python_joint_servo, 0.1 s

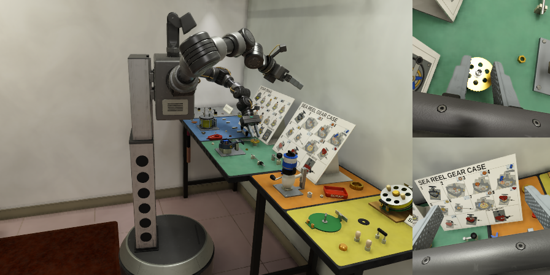R joints 3 112 24 136 -47 -8 -36, 493 -383 436, 84 19 -50, 17 -98 -9, 110. L joints 77 34 -103 107 -28 -7 -105, 511 41 60, 16 -69 -70, -97 -22 0, 28. Torso joints 724. Base. Camera -48 -1564 642, 16 93 -34, 99 -16 2
right.servo_j([0.045, 1.950, 0.422, 2.368, -0.825, -0.145, -0.633])
right.gripper.move(0.110)
left.servo_j([1.351, 0.600, -1.796, 1.859, -0.492, -0.117, -1.837])
left.gripper.move(0.028)
torso.move(0.724)
base.move(0.000, 0.000, 0.000)

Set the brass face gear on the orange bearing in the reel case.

left.servo_j([1.330, 0.595, -1.801, 1.842, -0.477, -0.119, -1.859])
